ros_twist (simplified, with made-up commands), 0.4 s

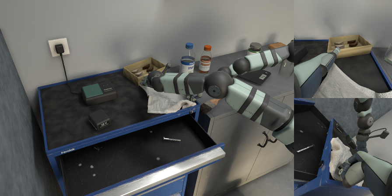R 540 260 134, 16 21 -96, 55 79 27, 0, tips 18 37 68, 14 43 105, 5 36 62, -8 34 56. L 701 329 159, 15 -67 -73, -94 -33 11, 22, tips 46 -87 63, 22 -118 84, 4 -126 90, -15 -122 81. Camera -87 864 806, 68 -41 -61, -51 -86 0

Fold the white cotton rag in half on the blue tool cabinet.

right_twist: {linear: {x: -0.017, y: -0.007, z: -0.004}, angular: {x: -0.05, y: 0.04, z: 0.01}}
right_gripper: {position: 0.000}
right_thumb: {thumb_x: 0.000, thumb_y: 0.000, thumb_z: 0.000}
right_index: {index_x: 0.002, index_y: -0.006, index_z: -0.004}
right_middle: {middle_x: 0.000, middle_y: 0.000, middle_z: 0.000}
right_ring: {ring_x: 0.000, ring_y: 0.000, ring_z: 0.000}
left_twist: {linear: {x: 0.000, y: 0.000, z: 0.000}, angular: {x: 0.00, y: 0.00, z: 0.00}}
left_gripper: {position: 0.025}
left_thumb: {thumb_x: 0.000, thumb_y: 0.000, thumb_z: 0.000}
left_index: {index_x: 0.000, index_y: 0.000, index_z: 0.000}
left_middle: {middle_x: -0.002, middle_y: -0.002, middle_z: -0.009}
left_ring: {ring_x: 0.000, ring_y: 0.000, ring_z: 0.000}
